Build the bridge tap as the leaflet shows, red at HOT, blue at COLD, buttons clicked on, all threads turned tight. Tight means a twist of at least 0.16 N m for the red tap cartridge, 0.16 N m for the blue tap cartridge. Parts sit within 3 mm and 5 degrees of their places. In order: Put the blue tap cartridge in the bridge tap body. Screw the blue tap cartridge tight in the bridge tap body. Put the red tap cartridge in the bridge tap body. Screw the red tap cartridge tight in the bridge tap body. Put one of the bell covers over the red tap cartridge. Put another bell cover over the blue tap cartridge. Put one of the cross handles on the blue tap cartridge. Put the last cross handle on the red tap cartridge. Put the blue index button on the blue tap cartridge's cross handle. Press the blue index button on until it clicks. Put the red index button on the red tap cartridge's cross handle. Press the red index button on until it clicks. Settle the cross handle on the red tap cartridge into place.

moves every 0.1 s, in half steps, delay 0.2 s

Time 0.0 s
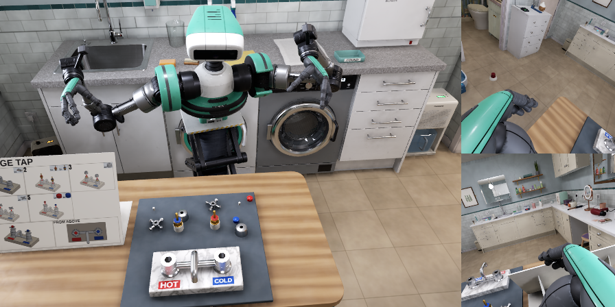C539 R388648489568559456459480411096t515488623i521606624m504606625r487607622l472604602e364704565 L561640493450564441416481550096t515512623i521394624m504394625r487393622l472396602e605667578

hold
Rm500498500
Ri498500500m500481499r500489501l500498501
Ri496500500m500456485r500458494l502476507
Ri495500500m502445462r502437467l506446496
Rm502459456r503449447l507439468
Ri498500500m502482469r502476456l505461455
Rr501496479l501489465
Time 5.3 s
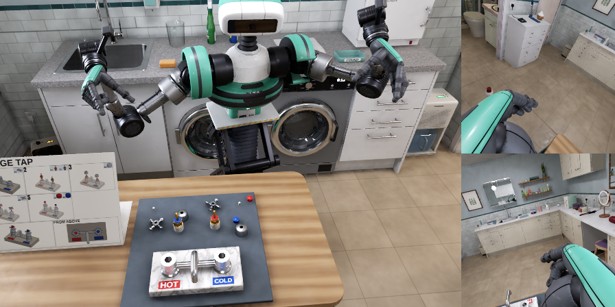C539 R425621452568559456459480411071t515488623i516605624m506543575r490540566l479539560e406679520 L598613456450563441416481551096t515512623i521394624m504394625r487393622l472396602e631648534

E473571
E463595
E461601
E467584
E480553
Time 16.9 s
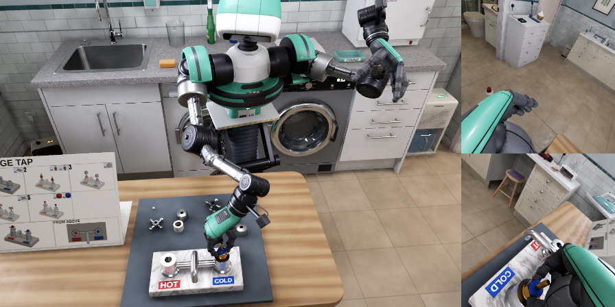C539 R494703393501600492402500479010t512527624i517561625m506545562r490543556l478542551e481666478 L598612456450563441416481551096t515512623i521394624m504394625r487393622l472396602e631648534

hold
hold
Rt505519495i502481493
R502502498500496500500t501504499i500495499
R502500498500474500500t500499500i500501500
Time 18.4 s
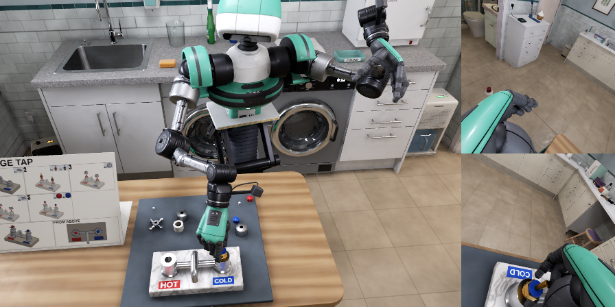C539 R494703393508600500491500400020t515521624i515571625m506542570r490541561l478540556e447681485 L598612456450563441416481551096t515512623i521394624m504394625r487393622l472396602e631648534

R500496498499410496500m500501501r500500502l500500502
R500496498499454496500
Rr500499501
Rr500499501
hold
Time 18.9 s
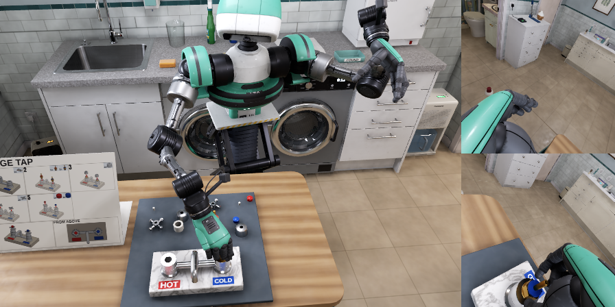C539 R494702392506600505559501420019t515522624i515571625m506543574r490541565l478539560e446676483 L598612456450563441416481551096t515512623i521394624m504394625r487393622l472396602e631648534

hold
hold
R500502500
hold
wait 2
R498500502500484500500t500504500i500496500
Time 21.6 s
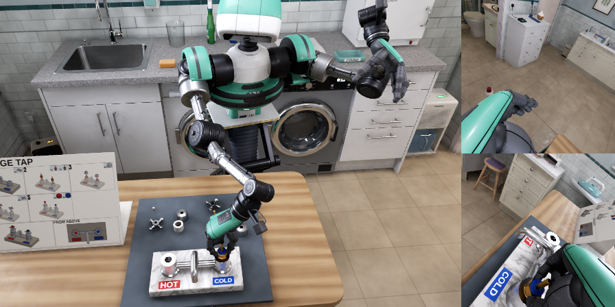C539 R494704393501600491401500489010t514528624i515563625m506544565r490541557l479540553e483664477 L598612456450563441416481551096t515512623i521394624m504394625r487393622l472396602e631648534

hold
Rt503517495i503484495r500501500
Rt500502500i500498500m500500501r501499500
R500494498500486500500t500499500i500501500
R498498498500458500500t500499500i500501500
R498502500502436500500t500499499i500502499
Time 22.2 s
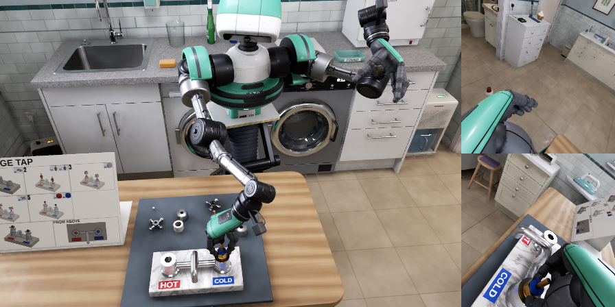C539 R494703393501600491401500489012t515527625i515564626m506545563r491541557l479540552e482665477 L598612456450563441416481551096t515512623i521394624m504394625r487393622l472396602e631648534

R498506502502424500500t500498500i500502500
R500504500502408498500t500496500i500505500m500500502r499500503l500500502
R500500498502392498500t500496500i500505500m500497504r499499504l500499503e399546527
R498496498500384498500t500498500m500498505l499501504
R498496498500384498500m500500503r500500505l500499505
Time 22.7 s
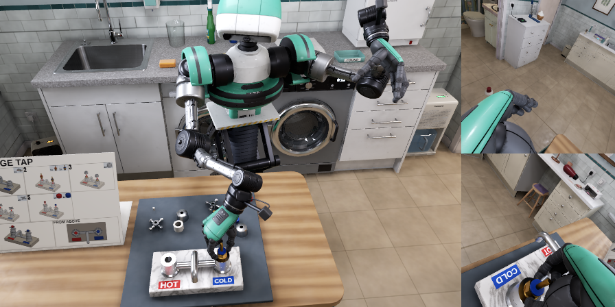C539 R494704393506600494429500430018t515523624i515568625m506545565r490541558l478540553e461681483 L598612456450563441416481551096t515512623i521394624m504394625r487393622l472396602e631648534

R500498498502384498500t500501500m500501506r500500504l501499504
R502496498502384498500r500501503
R502496498501384496500m500500502r500500502l501500502
R502496498499398496500m500500502r500500502
R500496498499440496500l500500501
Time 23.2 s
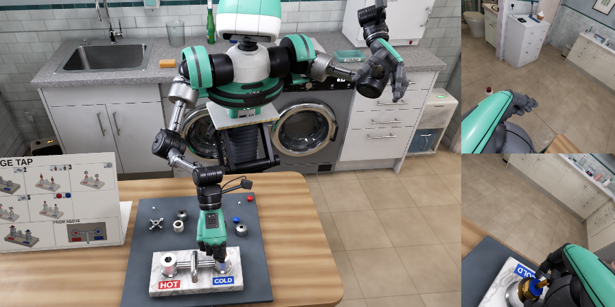C539 R494703393506600503526501403019t515522624i515571625m506543573r490540564l479539558e446681485 L598612456450563441416481551096t515512623i521394624m504394625r487393622l472396602e631648534

R500498500499478496500
R500498500
R500498500
R500498500500496500500t500504500i500497500
R500500500500478500500t500505500i500496500
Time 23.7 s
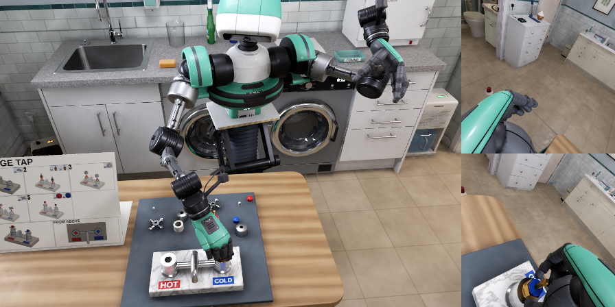C539 R494703393507600505560500420019t515522624i515571625m506543574r490540566l479539560e446678484 L598612456450563441416481551096t515512623i521394624m504394625r487393622l472396602e631648534

R502502498500464500500i500496500
R502502498500474500500t500504500i500496500
R502502500t500499500i500496500
Ri500496500
R500502500500514500500i500496500
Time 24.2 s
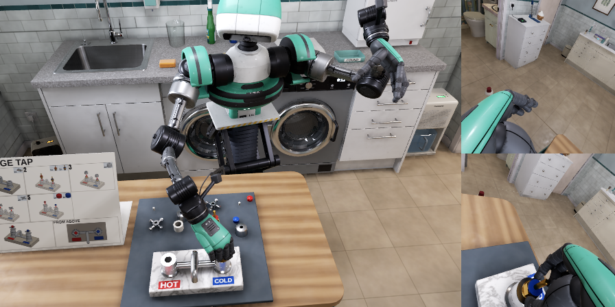C539 R494703392505600506573500432013t515526625i515566625m506543574r490540566l479539560e449675482 L598612456450563441416481551096t515512623i521394624m504394625r487393622l472396602e631648534

R498504500500552500500i500495500
R496504503500586500500t500502500i500499500
R498502502500602500500t501514497i502488496m500500499r500500498l500500499
R498502502500604500500t503525493i504478491m500500497r500500497l501500497
R498502502500606500500t504530489i505471487
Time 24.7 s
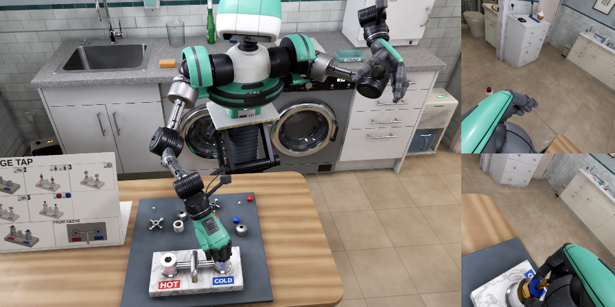C539 R494704393508600503539500408013t514525624i515563626m506543574r490540566l479539560e446681486 L598612456450563441416481551096t515512623i521394624m504394625r487393622l472396602e631648534

R500502502500606502500m500500497r500500497l501501497
R500502502500606502500t504529489i504471487m500500497r500500497l501500497e564490482
R500502502500606502500m500500497l500500498
R502502502500606502500t505529489m500500497r500500497l500500498
R502502502500602502500
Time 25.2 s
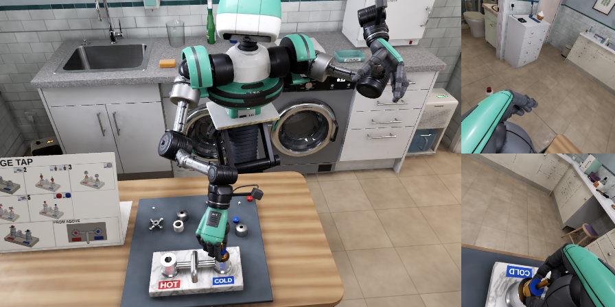C539 R494704393508600495448500415010t514528624i516562625m507543569r490540561l479539555e459681483 L598612456450563441416481551096t515512623i521394624m504394625r487393622l472396602e631648534

R502502502500588502500m500500497r500501497l500501498
R502502502500576502500
R502502502502564502500m500500497l500501498
R502502502502538500500t507529489r500501499
hold
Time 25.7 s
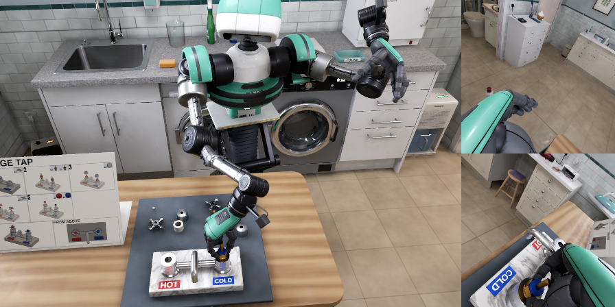C539 R494704393502600491402499479010t513528624i516562625m507543565r490541558l479540553e481667478 L598612456450563441416481551096t515512623i521394624m504394625r487393622l472396602e631648534

Ri504472487m500501499r499501499l500501499
hold
Rt504519494i502481493
Rt500505499i499495499m500499500r501500500l500499500
R500500498502490500500t499499500i499500500m500499501
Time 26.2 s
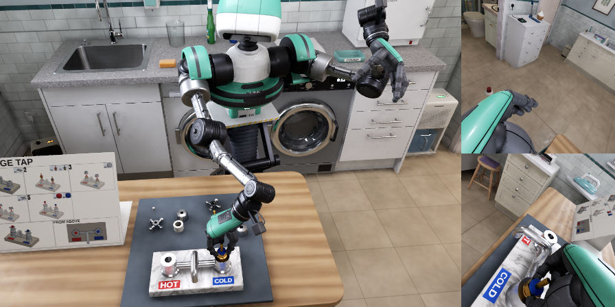C539 R494704393501600491401500490010t515528624i518562626m507544563r490542556l478542551e483664478 L598612456450563441416481551096t515512623i521394624m504394625r487393622l472396602e631648534

R500500498502466500500t500499500i500501500
R498500498502442500500t500498500i500501500
R498500500500430500500t500498500i500502500e419566517
R498498498500414498500t500495500i500507500m500500502r500499502l501500501
R498498498502396498500t501495500i500506499m500500505r499499504l501499503
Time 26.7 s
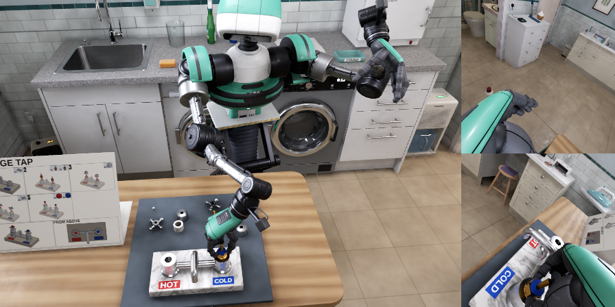C539 R494704393503600492408499462014t514525624i516565626m507543564r491542556l478541551e472675480 L598612456450563441416481551096t515512623i521394624m504394625r487393622l472396602e631648534

R500496498502386498500t501497500m500500506l501499506
R500496498502384498500t501501500m500500506r499500506
R501496496500384498500i499500500m499500505
R501496496500384498500r500500504l500499502
R502494498502382498500l500500502
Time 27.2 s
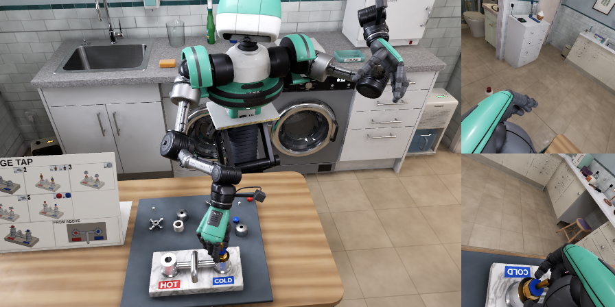C539 R494704393507600499478501403020t515521624i516571625m507543571r490540562l479540557e450683486 L598612456450563441416481551096t515512623i521394624m504394625r487393622l472396602e631648534

R502494498501388496500r500500502l500500502
R501494496499426494500m500501501
hold
R500498500500494498500
hold
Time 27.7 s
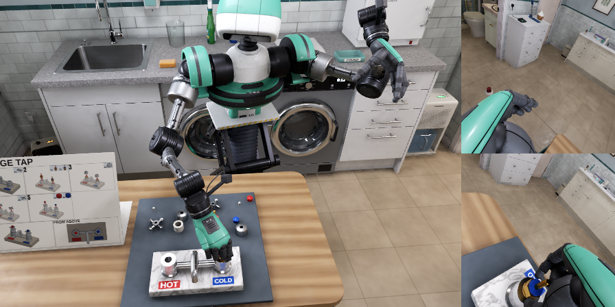C539 R494703392506600505559500419019t515523624i515571625m506543574r490540566l478539559e447678484 L598612456450563441416481551096t515512623i521394624m504394625r487393622l472396602e631648534

hold
R500500500500478500500t500502500i500499500
R500500500500458500500t500504500i500496500
R502500500500466500500t500504500
R502502500t500504500i500496500
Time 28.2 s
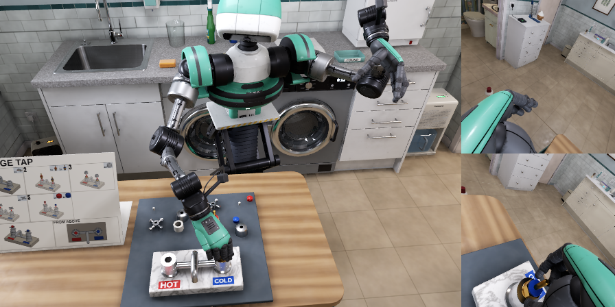C539 R494703393506600506567500426018t515523624i515571625m506544574r490540566l478539559e448676482 L598612456450563441416481551096t515512623i521394624m504394625r487393622l472396602e631648534

Rt500499500i500496500
R498502500500508500500i500496500
R498502500500542500500i500495500
R496504501500582500500i500495500
R498502502500602500500t500501500i500499500
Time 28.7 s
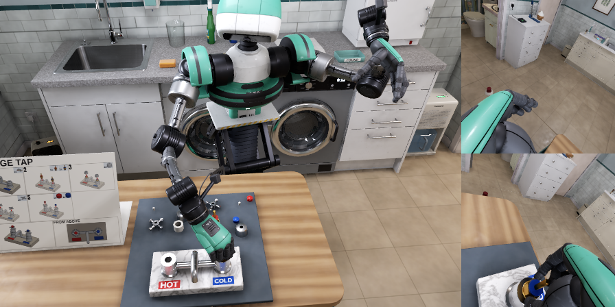C539 R494704392505600506571501430014t515525624i515565625m506544574r490540566l478539559e447677483 L598612456450563441416481551096t515512623i521394624m504394625r487393622l472396602e631648534

R499502504498606500500t501512498i502489497m500500499r500500499l500500499
R499502504498606500500t502523494i503479492m500500497r500500497l501500497
R498502502500608500500t503529490i505471487e543506490
R500502502500608500500m500500497r500500497
R500502502500608502500t503529489i505471487m500500497r500500497l501500498
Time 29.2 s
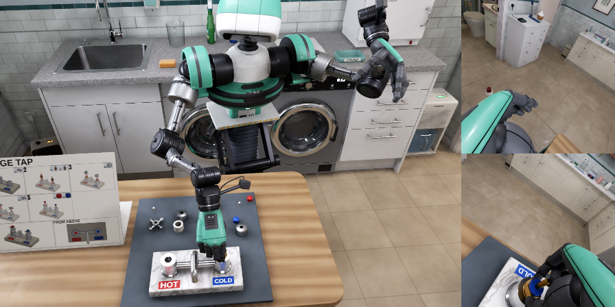C539 R494704393509600499489500401011t515527624i515563625m506544572r490540564l479539558e450683486 L598612456450563441416481551096t515512623i521394624m504394625r487393622l472396602e631648534

R500502502500606502500m500500497l500500498
R500502502500604502500m500500497r500500497l500500498
R502502502500592502500t505529489i503472487m500500497l500500498
R502502500502580502500m500500497r500501497l500501498
R500504500502568502500
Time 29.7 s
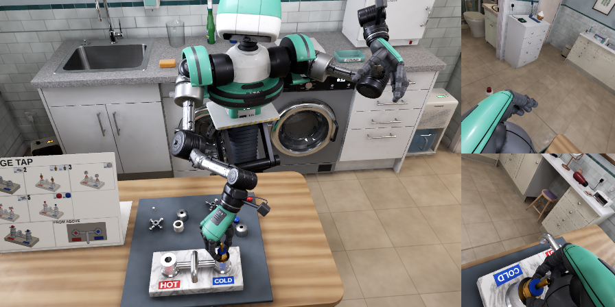C539 R494704393504600492413500451010t513528624i518562625m506544568r490540560l479539554e472676480 L598612456450563441416481551096t515512623i521394624m504394625r487393622l472396602e631648534

R500504502500544502500t508529489m500500497r500501498l500501498
hold
Rm500501498r500501498l500501499
hold
Rt505522493i502478492
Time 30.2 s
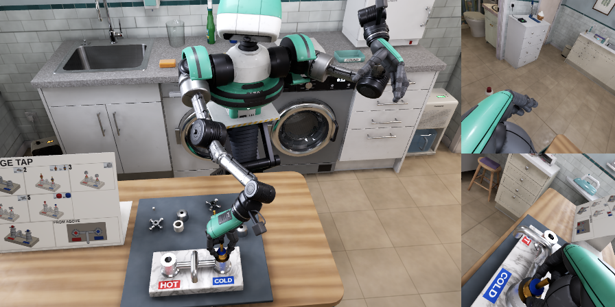C539 R494704393500600490401499490010t514528624i517562625m506544564r490541557l478541552e483665478 L598612456450563441416481551096t515512623i521394624m504394625r487393622l472396602e631648534

R500502498t501508498i500492498r500500501
R500500498502494500500t499500500i501500500m500499501r500499501l500499500
R498500498502470498500t499499500i501501500
R498500498502444498500t499498500i501501500e433564511
R498500500502430500500t500498500i501502500
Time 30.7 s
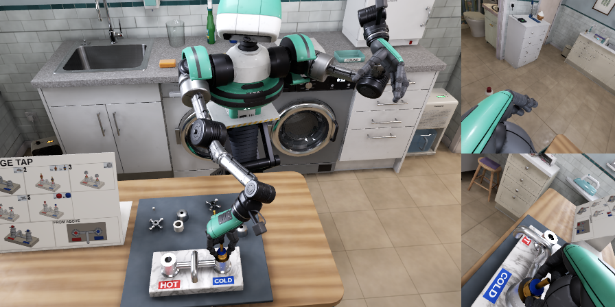C539 R494704393500600491401499486013t514526624i516564626m506545564r490541557l478541551e480668478 L598612456450563441416481551096t515512623i521394624m504394625r487393622l472396602e631648534

R498498500502414500500t500495500i500506500m500500501r500500501l501500501
R500498500502396500500m500499505r500499504
R500498498502386498500t501498500i499504500m500500506l501499505e396536526
R500496498502384498500t501501500i499502500m500500506r500500506l500499504
R499496496500384498500i499501500m500500505
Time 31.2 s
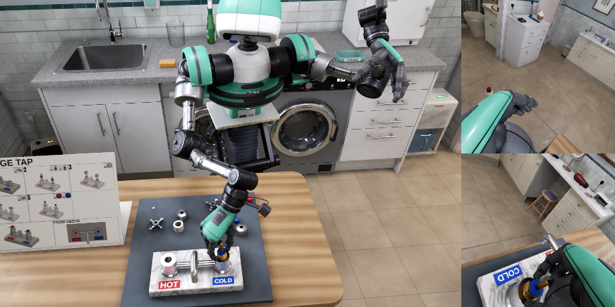C539 R494704393506600495438499421020t514521624i517569626m506543567r490540560l479540552e457682483 L598612456450563441416481551096t515512623i521394624m504394625r487393622l472396602e631648534

R501494496499384496500r500501503l500500502
R502494498501384496500t500501500m500500502r500500502
R502494498501386496500m500500502l500500502
R501494496499420496500
Rl500500502
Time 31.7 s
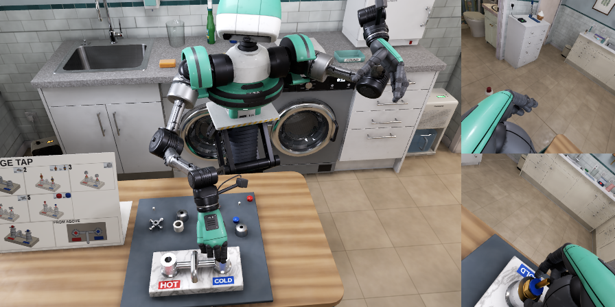C539 R494704393506600504537501407019t515523624i516571626m506543573r490541565l478539557e445679485 L598612456450563441416481551096t515512623i521394624m504394625r487393622l472396602e631648534

R502496500500492498500
R500496500
hold
Rt500501500i499498500
R500500500500480500500t500504500i499494500
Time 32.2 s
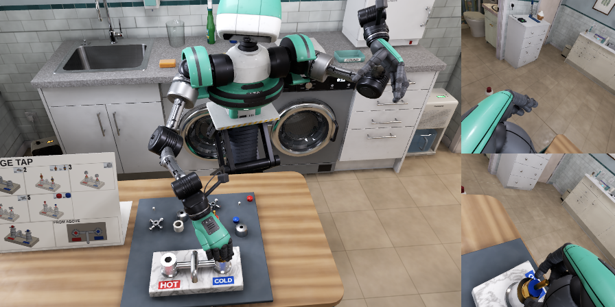C539 R494703393506600505560500420019t515523624i516571626m506543574r490540566l478539559e446677483 L598612456450563441416481551096t515512623i521394624m504394625r487393622l472396602e631648534

R502502500500456500500t500504500i500494500
R502502500500462500500t500504500i500493499
R500500500500482500500t500504500i501493499
R500502500t500499500
R500502500500502500500t500503499
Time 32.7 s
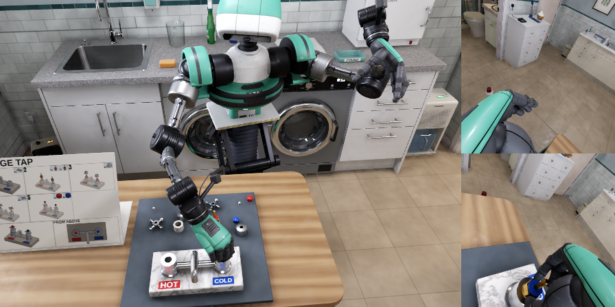C539 R494703392505600506576500435012t515526624i515564625m506543574r490540566l478539559e449674481 L598612456450563441416481551096t515512623i521394624m504394625r487393622l472396602e631648534

R498504500500536500500t501515496i502486495m500500498r500500498l501500498
R496504501500578500500t503527491i504477490m500500497r500500497
R496504503500602500500t504530489i505474488m500500497l501500497
R496504503500608500500m500500497r500500497
R498504502498608500500i505474489m500500497r500500497l500500498
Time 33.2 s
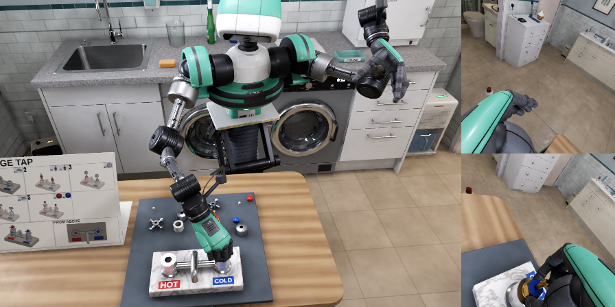C539 R494704392507600505549501413010t515527624i516561625m506543572r491540563l479539558e445680485 L598612456450563441416481551096t515512623i521394624m504394625r487393622l472396602e631648534

R499504504498608502500m500500497l500500498
R501504504500608502500m500500497r499500497l500501498
R500506502500610502500
R500506502500610502500i505473488m500500497r500501497l500501498
R500506502500608502500
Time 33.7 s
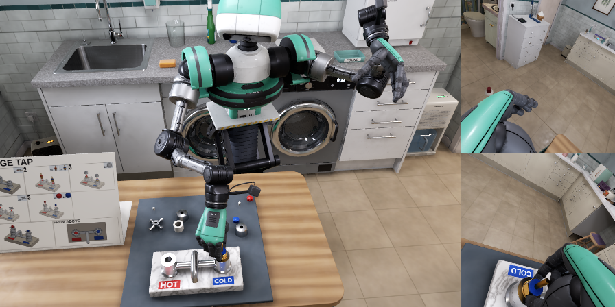C539 R494704393508600496456500410009t515528624i515562625m506544568r490540559l479540554e456682484 L598612456450563441416481551096t515512623i521394624m504394625r487393622l472396602e631648534

R500506502500598502500m500500497r500501498l500501498
R502506502500584502500
R500506502500574502500
R500506502500548502500m500501498r500501499l500501499
R500506502500520502500
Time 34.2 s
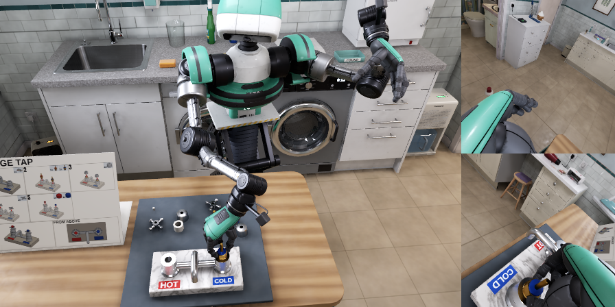C539 R494704393503600491403500474009t513528624i516562625m507544564r490541557l478541552e479669478 L598612456450563441416481551096t515512623i521394624m504394625r487393622l472396602e631648534

hold
hold
Rt503516496i501484495
R500504498502496500500t500502500i500499500
R500502498502470500500t499499500i500501500
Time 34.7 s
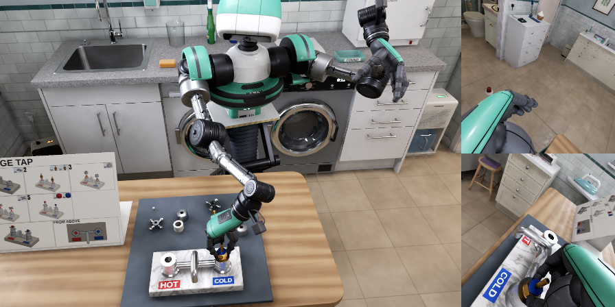C539 R494704393501600490401500489010t514528624i516562625m507545562r490542556l478542551e482665478 L598612456450563441416481551096t515512623i521394624m504394625r487393622l472396602e631648534

R498502498502444500500t500499500i501501500e433562511
R498500498500426500500t500498500i501501500
R498498498502410500500t500498500i501502500
R498498498502394500500t500496500i500506500m500499504r500498502l501498502
R498496498500384498500i499506500m500498507r500498506l500499503
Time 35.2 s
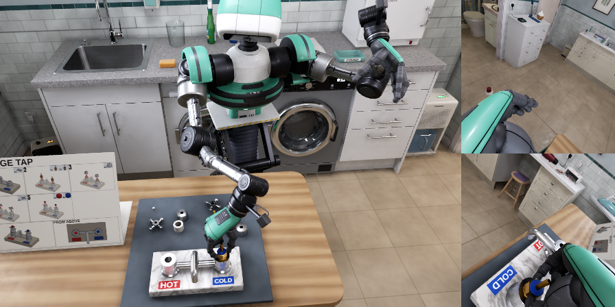C539 R494704393504600492414500450015t514525624i516565626m507545562r490542556l478542551e467678481 L598612456450563441416481551096t515512623i521394624m504394625r487393622l472396602e631648534

R500496498500382498500i499504500m500499509r500499505l500499504e404518525
R500496498500382498500t501500500r500500504l500499503
R500498498502384498500m500501505r500500502l501498504
R502498498502384498500t500501500r500500502l501499504
R502494498499388496500t500501500r500500502l501499503
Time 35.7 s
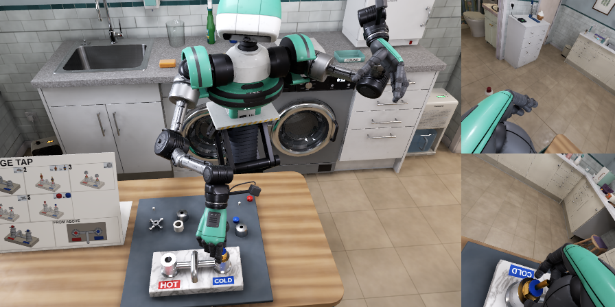C539 R494704393507600500499501400020t515522624i516571626m507543572r490540562l478540555e446682486 L598612456450563441416481551096t515512623i521394624m504394625r487393622l472396602e631648534

R502494498497424496500r500500502l500500502
R502496498497468496500r500500502
Rr500500502
hold
hold
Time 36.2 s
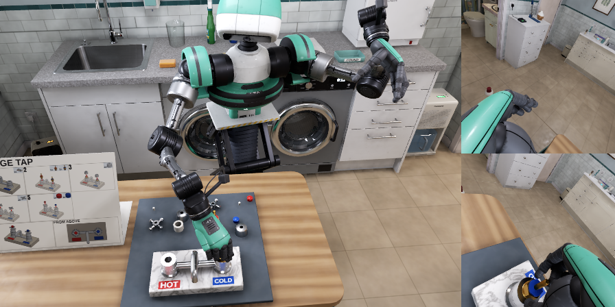C539 R494703392506600505559500419019t515523624i516571626m507544574r490540565l479539559e446677484 L598612456450563441416481551096t515512623i521394624m504394625r487393622l472396602e631648534

R500498500
hold
hold
R500498500
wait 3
R500500502500488500500t500504500i499494500
R500500502500480500500
R498502500500484500500t500504500i500494499
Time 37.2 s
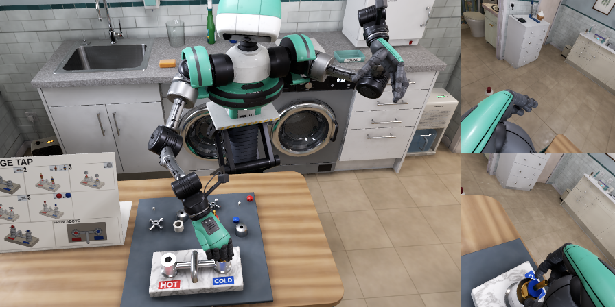C539 R494703392507600505560500420019t515523624i516571626m507544574r490540566l479539559e446677483 L598612456450563441416481551096t515512623i521394624m504394625r487393622l472396602e631648534

Rt500501500i501493499
R500502500t500499500i501494500
R500502500500508500500t500504499i500497499
R498502502502546502500t501516496i502487496m500500498r500500498l500500498
R496502503500588502500t503527491i504478490m500500497r500500497l501500497
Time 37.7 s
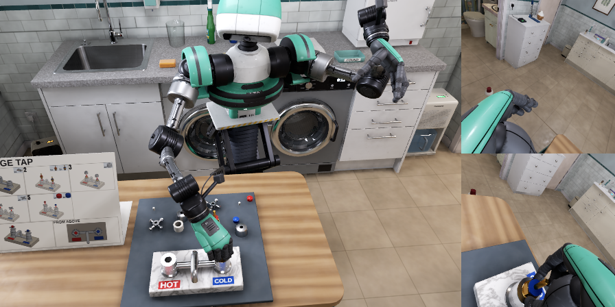C539 R494703392506600505567500425013t515525624i516563626m507544574r490540566l479539559e446676483 L598612456450563441416481551096t515512623i521394624m504394625r487393622l472396602e631648534

R498502502498614500500t504529490i505474489
R498502502498620500500i504473488m500500497r500500497l501501497
R498502502500622500500t504528490m500500497r500500497
R500502502500622502500m500500497l500500498
R502502502500624502500m500500497r500500497l500500498
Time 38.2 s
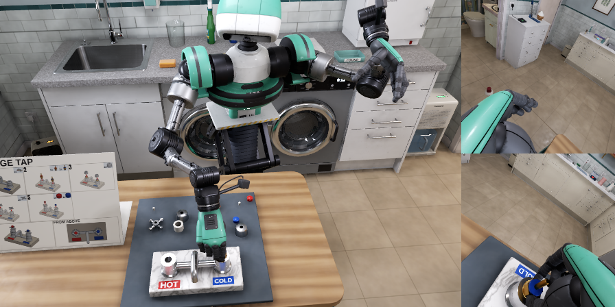C539 R494704393509600499488500401009t515528624i516562625m507544570r491540562l479540556e450682485 L598612456450563441416481551096t515512623i521394624m504394625r487393622l472396602e631648534

R502502502500622502500
R502502502501604504500t507529489m500500497r500501497l500501498
R502502502501584504500
R500502500500574502500t510529489m500500497r499501498l500501498
R500502502500556502500
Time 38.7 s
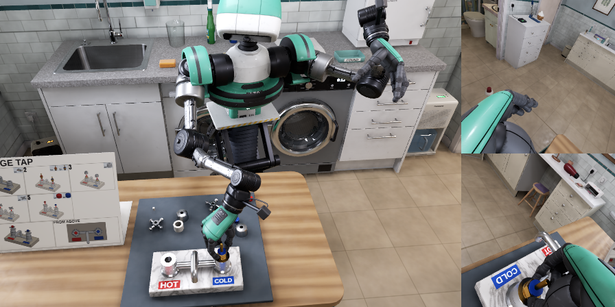C539 R494704393504600492409500458009t511529624i518562625m507544566r491541558l479540553e474673479 L598612456450563441416481551096t515512623i521394624m504394625r487393622l472396602e631648534

R500502502500530502500
Rt510529489m500501499r500502499l500501499
hold
hold
R500500498t505515496i501486495
